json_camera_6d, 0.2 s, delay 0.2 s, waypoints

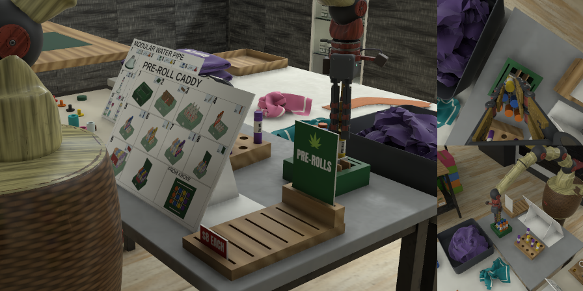R 285 -41 1454, 2 94 33, -34 32 -88, 27. Base. Camera 598, 0 -94 -35
{"arm": {"position": [0.285, -0.041, 1.454], "rotation": [0.939, 0.101, -0.329, -0.344, 0.318, -0.884], "gripper": 0.027}, "base": [0.000, 0.000, 0.000]}

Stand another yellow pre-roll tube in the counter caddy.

{"arm": {"position": [0.282, -0.062, 1.449], "rotation": [0.939, 0.104, -0.328, -0.344, 0.328, -0.880], "gripper": 0.034}, "base": [0.000, 0.001, 0.000]}
